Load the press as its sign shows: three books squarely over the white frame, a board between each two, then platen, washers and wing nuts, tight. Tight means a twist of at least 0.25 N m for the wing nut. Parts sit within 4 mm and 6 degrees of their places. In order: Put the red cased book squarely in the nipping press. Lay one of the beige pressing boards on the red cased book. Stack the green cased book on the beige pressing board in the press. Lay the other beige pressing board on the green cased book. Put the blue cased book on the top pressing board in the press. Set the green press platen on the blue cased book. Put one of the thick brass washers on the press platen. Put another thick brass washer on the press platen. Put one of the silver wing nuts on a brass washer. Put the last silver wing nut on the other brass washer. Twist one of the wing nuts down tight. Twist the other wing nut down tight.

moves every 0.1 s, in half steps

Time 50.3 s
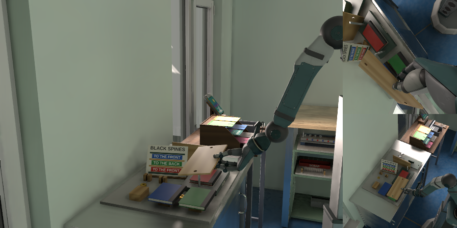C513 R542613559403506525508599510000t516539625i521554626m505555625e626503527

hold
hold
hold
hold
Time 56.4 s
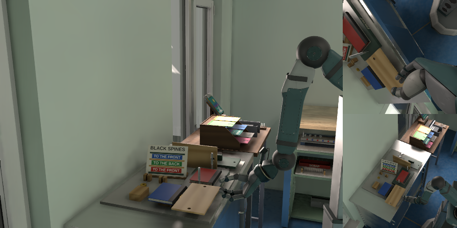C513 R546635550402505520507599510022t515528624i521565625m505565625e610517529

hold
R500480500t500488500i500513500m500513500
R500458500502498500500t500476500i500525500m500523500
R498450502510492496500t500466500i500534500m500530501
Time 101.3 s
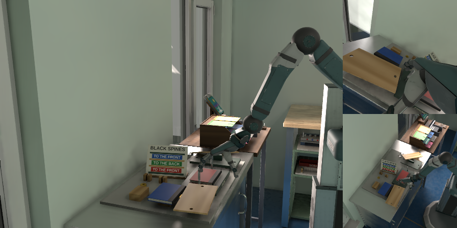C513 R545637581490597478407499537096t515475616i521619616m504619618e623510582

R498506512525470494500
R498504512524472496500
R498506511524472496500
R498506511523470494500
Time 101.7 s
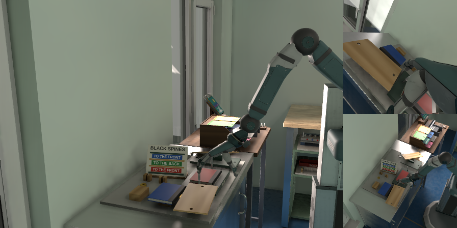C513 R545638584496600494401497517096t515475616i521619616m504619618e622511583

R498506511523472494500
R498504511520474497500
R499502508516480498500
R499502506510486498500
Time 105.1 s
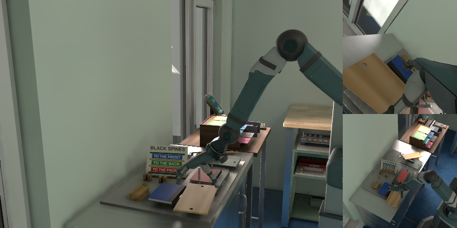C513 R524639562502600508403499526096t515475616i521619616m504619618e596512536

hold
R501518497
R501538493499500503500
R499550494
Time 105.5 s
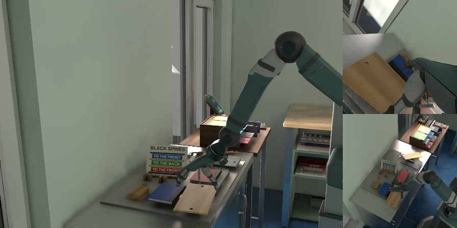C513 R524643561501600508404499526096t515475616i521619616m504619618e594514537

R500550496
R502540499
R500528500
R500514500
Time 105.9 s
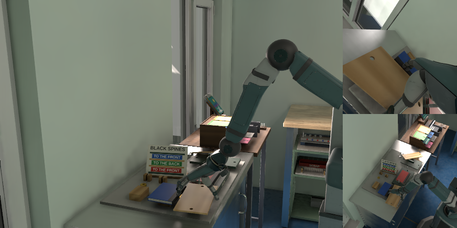C513 R524651561501600508404499526096t515475616i521619616m504619618e589520539

hold
hold
Rm501500500
hold
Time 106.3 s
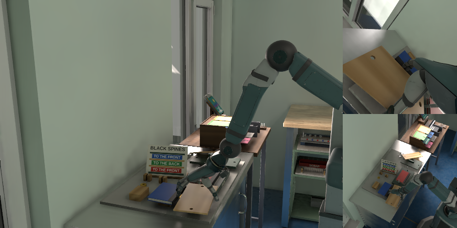C513 R524652561500600508404498526096t515475616i521619616m503620617e589520539

hold
Rt500504503i500494504m501494504
R498502501t500505503
Ri500494504m500494504
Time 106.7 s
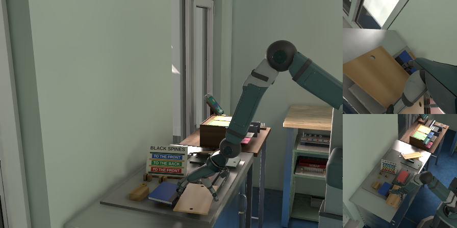C513 R524652561500600508404498526096t515477617i521615619m504617620e589520539

R500502500i500494503m500493503
Rt500499499i500499500m500494503
Rt500497498i500499500m500494503
Rt500502501i500496502m500499500
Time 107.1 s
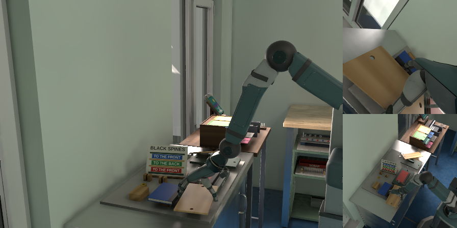C513 R524652561500600508404498526096t515477617i521613620m504611623e589521539

Rt500511504i500492503m500499499
Rt500518506i500488504m500497499
Rt500519505i500487504m500495500
Rt500517505i500486505m500493502
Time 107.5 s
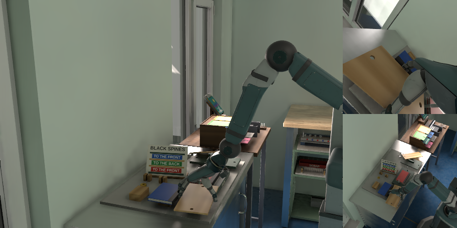C513 R524652561501600508404498526096t515481619i521612621m504612622e589521539

hold
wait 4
R500492500
R500482500
R500476500
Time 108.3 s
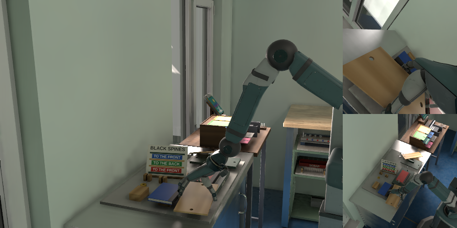C513 R524650561501600508404499526096t515481619i522612621m504612623e590519538

R500476500
R500484500
hold
hold
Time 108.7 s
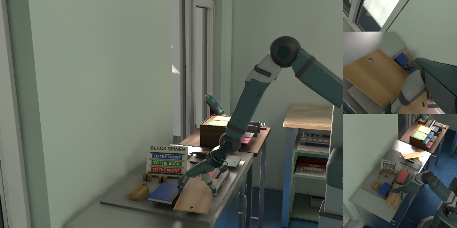C513 R524647561500600508404498526096t516482620i522612621m504612623e591517538

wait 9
Rt500515504i498485504
hold
hold
hold
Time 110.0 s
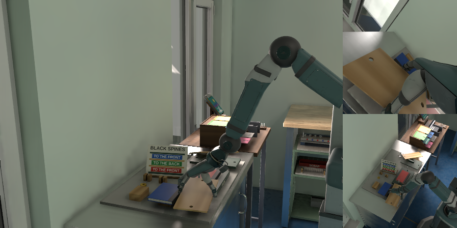C513 R524647561500600508404498526096t516481619i521612621m504611623e591517538

hold
hold
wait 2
Rt498515504m501493501
hold
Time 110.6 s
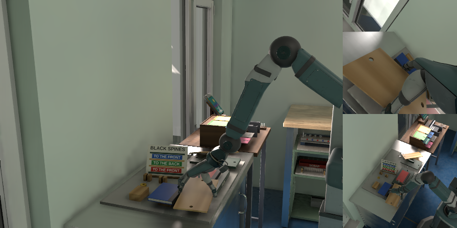C513 R524647561500600508404498526096t516481619i521612621m504611623e591517538

hold
hold
hold
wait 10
R497480504
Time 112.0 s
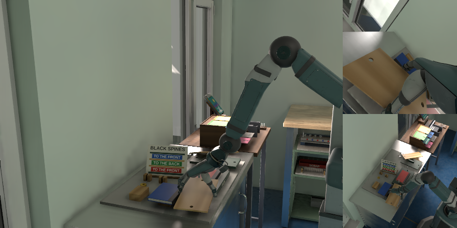C513 R524647561501600508404498526096t515481619i521611621m504611623e591517538

R493460508498504501500
R474446524495510503500
R453444542493516503500
R443446552491518504500
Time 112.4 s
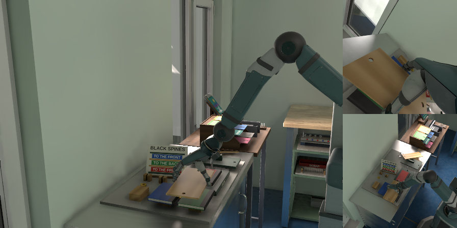C513 R517636567499600504406498534096t515481619i521611621m504611623e595514538

R444452551491518504500
R454462539493514503500
R469472528495510503500
R484486514t500515504i500485505m500493501
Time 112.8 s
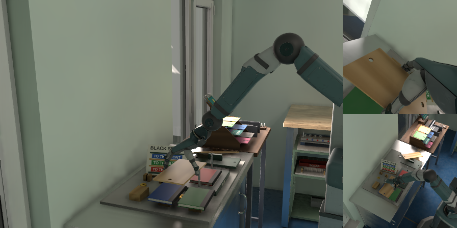C513 R509629574498600499410498543096t515481619i521611621m504611623e595515540

hold
hold
hold
hold
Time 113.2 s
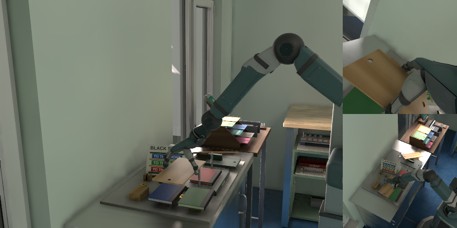C513 R509629574497600499410498543096t515481619i521612621m504611623e595515540

B497500500
B489500502
R501498502 B476500504
B463500506
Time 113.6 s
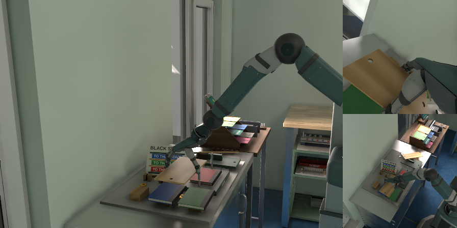C513 R511629578498600500409498542096t515481619i521612621m504611623e597515543

B451500507
B443500509
B437499510
B434499511
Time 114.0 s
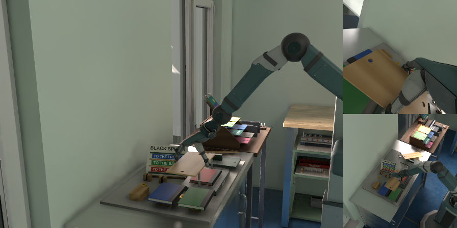C513 R521629595497600499408498539096t515481619i521612621m504611623e607515562

B432499510
B434500509
B439500509
B447500508
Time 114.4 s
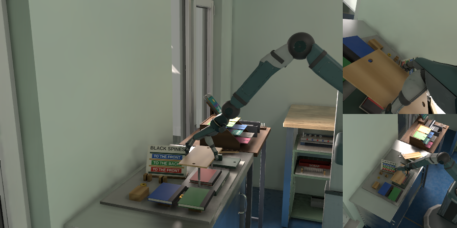C513 R533629615497600499407498537096t515481619i521612621m504611623e619515584

B456500508
B467500506
B480500504
hold
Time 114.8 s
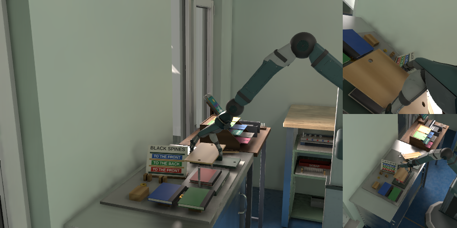C513 R537629624497600499407498536096t515481619i521612621m504611623e625515596

hold
hold
hold
hold
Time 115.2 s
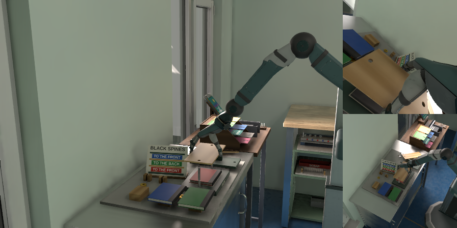C513 R537629624497600499407498536096t515481619i521612621m504611623e625515596

hold
hold
hold
Rt501514503i499485504
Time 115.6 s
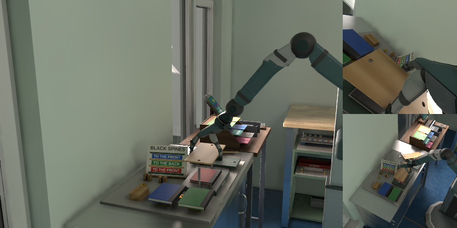C513 R537629624497600499407498536096t515481619i521612621m504611623e625515596

hold
hold
hold
R501512497t498513503m501492501
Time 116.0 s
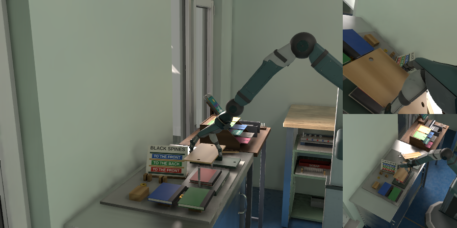C513 R537629624497600499407498536096t517482620i521612621m504612622e625515596

R502524493499502503500
R502528493
R501522497
hold
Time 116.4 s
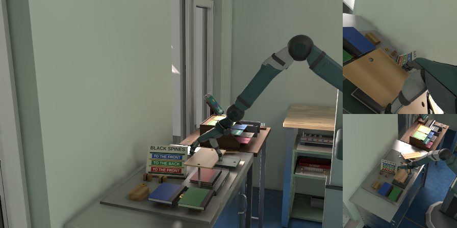C513 R537635623496600499407497537096t516482620i521612621m504612622e623517597

R500502500
hold
hold
R500500500
Rt497512503i499484505
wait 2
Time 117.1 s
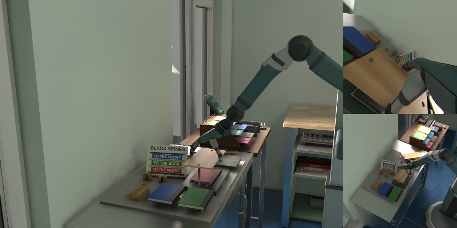C513 R537635623496600499407497537096t515482619i521612621m504612622e623518597

R500502500
R502506499502498499500
R502510499
R502512499
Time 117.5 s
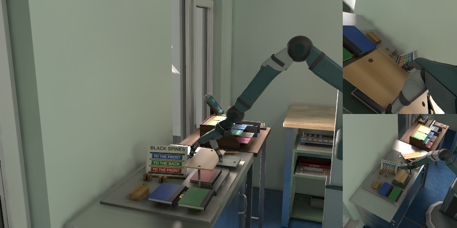C513 R537636623497600499407497536096t515482619i521612621m504612622e622518597

R500512500
R500512500
hold
Rt500512504m500491502
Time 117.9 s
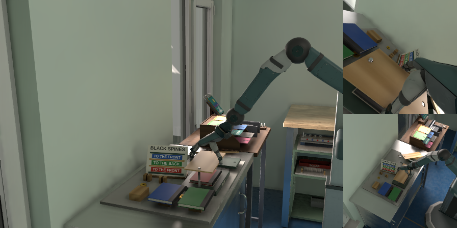C513 R537638623497600499407497536096t515482619i521612621m504612622e621520597

hold
hold
Rt500514504i499486504m501493501
hold
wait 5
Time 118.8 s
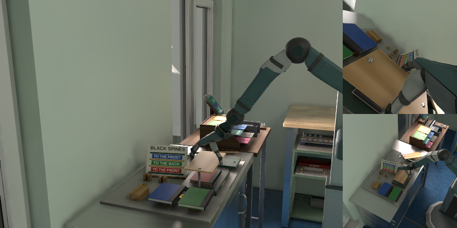C513 R537638623497600499407497536096t515480619i521611622m504610623e621520597

R501516497
R501536497
R499552498
R500556500
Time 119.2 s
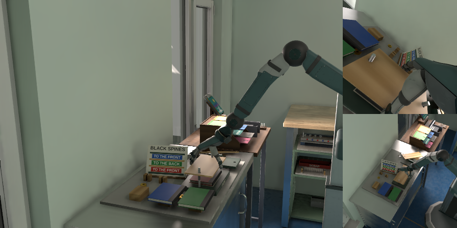C513 R537645622497600499407497536096t515480619i521611621m504611623e618523598

R500548500
R502534499
R500522500
R500518500
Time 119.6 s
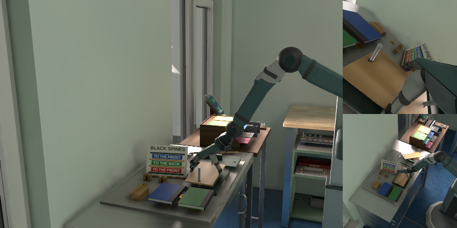C513 R537653622497600499407497536096t515480619i521611621m504611623e615529599

R500510500
hold
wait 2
Rt499507502i500493502m500497501
Rt500501500i500500501m500500501
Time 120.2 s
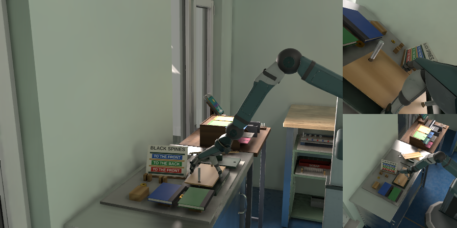C513 R537654622497600499407497536096t515480619i521611621m504611623e614530599

Rt500498499i500502499m500502499
Rt498495497i500503498m500503497
Rt499493496i500505495m500506495
R502502499t500494496i500508493
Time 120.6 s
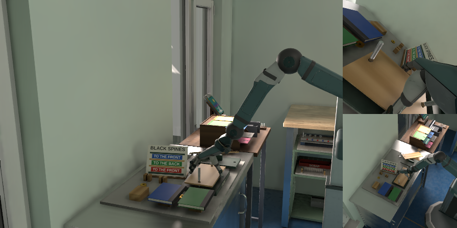C513 R537654622496600499407497536096t514475616i521615620m504616619e615530599

Rt500499498
Rt501501500i500502498
R500492500t500502501i500499501
R500478500
